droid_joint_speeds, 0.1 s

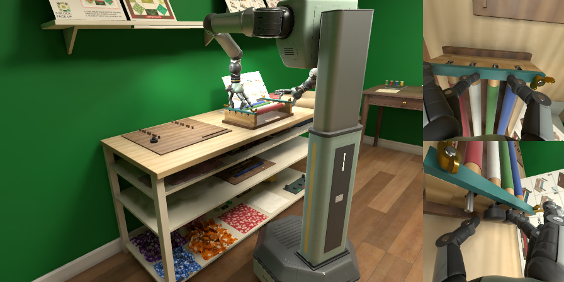R joints 57 48 -92 48 -29 56 67, 611 -315 79, 24 82 -51, 67 24 70, 50, tips 0 -34 144, 23 90 139, 0 34 146, -23 90 139. L joints 97 17 -127 88 -55 9 -1, 537 106 122, -3 -2 -100, 96 29 -3, 49, tips 0 34 144, 23 -102 129, 0 -33 147, -23 -101 131. Torso joints 852. Base. Camera -905 958 503, 85 -39 -34, -43 -90 -5

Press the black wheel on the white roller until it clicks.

[0.19, -0.12, -0.17, -0.30, -0.07, 0.22, 0.02, 0.58, 0.000, 0.000, 0.000, 0.000, 0.032, -0.029, 0.000, 0.000, 0.000, 0.000, 0.024, -0.023, 0.00, 0.01, 0.01, 0.00, 0.00, 0.02, 0.00, 0.60, 0.000, 0.000, 0.000, 0.000, 0.000, 0.000, 0.000, 0.000, 0.000, 0.000, 0.000, 0.000, -0.001, 0.000, 0.000, 0.00]
